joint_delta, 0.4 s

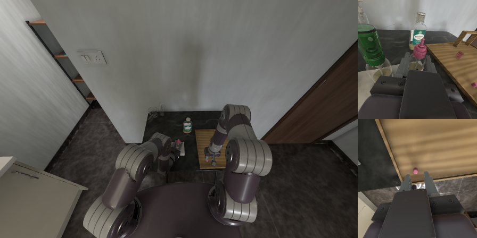R joints 14 32 52 94 5 3 -15, 347 -259 64, 1 0 -100, -7 -100 0, 36. L joints -30 65 50 76 0 -91 0, 470 -52 93, 85 -50 -18, -51 -86 0, 39. Torso joints 760. Base. Head -6 49. Camera 20 -10 888, 66 -6 -75, -10 -100 0

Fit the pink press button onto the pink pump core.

R502512503491487493510500 L500501500499500499501490 B500500500
